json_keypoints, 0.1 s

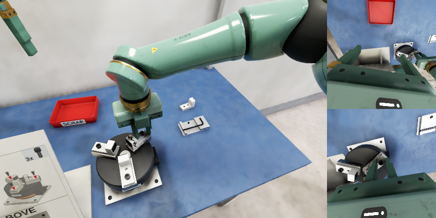R 397 65 137, 0 0 -100, 34 -94 0, 24. L 459 351 357, 0 0 -100, 0 -100 0, 110. Base. Camera 148 1 508, 68 1 -73, 1 -100 0
{"right": {"points": [397.5, 65.6, 257.3, 389.7, 86.1, 137.3, 404.7, 44.4, 137.4]}, "left": {"points": [459.0, 350.7, 476.9, 459.1, 285.6, 356.9, 458.9, 415.6, 356.8]}, "base": [0.0, 0.0, 0.000]}

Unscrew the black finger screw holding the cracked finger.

{"right": {"points": [398.2, 65.7, 257.9, 398.2, 87.5, 137.8, 397.2, 43.3, 137.9]}, "left": {"points": [459.0, 350.5, 476.8, 459.2, 285.4, 356.9, 459.0, 415.4, 356.8]}}
